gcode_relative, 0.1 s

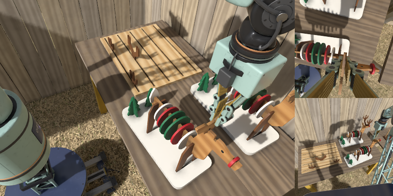R 690 -480 375, 0 1 -100, 10 -100 -1, 7. Base. Camera 336 -698 875, 31 57 -76, 89 -46 1

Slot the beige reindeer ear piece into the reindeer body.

G91 G1 X0.0 Y0.0 Z-6.0 A0.0 B0.0 C0.0 S0.0
